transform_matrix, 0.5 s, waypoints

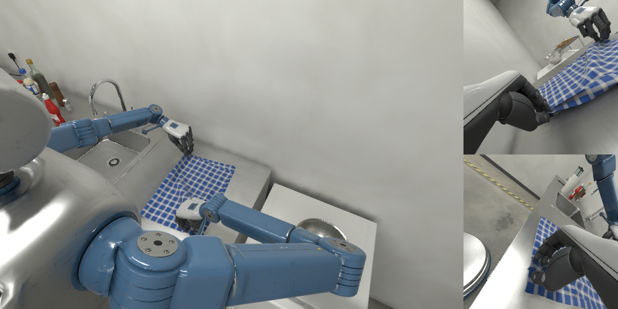R 423 -58 99, 1 1 -100, 8 100 1, 27, tips 21 42 177, 34 91 178, 9 91 178, -14 57 94, -31 56 83. L 807 209 105, -1 -43 -90, 0 90 -43, 0, tips 22 -51 178, 36 -69 178, 12 -71 179, -14 -61 79, -31 -59 72. Camera -10 -437 1149, 63 29 -72, 45 -89 3
right matrix: -0.996 0.085 0.009 0.423 0.085 0.996 0.009 -0.058 -0.008 0.009 -1.000 0.099; gripper: 0.027; thumb: 0.021 0.042 0.177; index: 0.034 0.091 0.178; middle: 0.009 0.091 0.178; ring: -0.014 0.057 0.094; little: -0.031 0.056 0.083
left matrix: -1.000 -0.001 -0.008 0.807 0.002 0.903 -0.431 0.209 0.008 -0.431 -0.902 0.105; gripper: 0.000; thumb: 0.022 -0.051 0.178; index: 0.036 -0.069 0.178; middle: 0.012 -0.071 0.179; ring: -0.014 -0.061 0.079; little: -0.031 -0.059 0.072

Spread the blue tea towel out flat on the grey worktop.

right matrix: -0.997 0.081 0.010 0.421 0.081 0.997 0.010 -0.044 -0.009 0.011 -1.000 0.147; gripper: 0.037; thumb: 0.021 0.036 0.177; index: 0.034 0.097 0.178; middle: 0.009 0.097 0.178; ring: -0.014 0.057 0.093; little: -0.030 0.055 0.085
left matrix: -1.000 -0.002 -0.009 0.807 0.002 0.902 -0.431 0.209 0.008 -0.431 -0.902 0.105; thumb: 0.025 -0.090 0.162; index: 0.028 -0.054 0.171; middle: 0.007 -0.055 0.169; ring: -0.014 -0.062 0.079; little: -0.030 -0.059 0.072
